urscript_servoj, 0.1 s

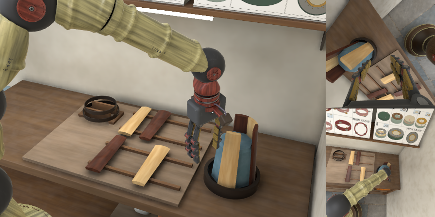R joints 25 9 15 97 9 52 -106, 565 -208 195, 14 6 -99, -96 24 -13, 66. Torso joints 97. Base. Camera -134 -713 839, 62 59 -52, 70 -72 1
servoj([0.4290, 0.1607, 0.2700, 1.6993, 0.1491, 0.9068, -1.8518])
rq_move(127)
set_torso([0.097])
set_base([0.000, 0.000, 0.0000])

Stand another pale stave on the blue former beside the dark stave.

servoj([0.2991, 0.1465, 0.2643, 1.7005, -0.1466, 0.8971, -1.6552])
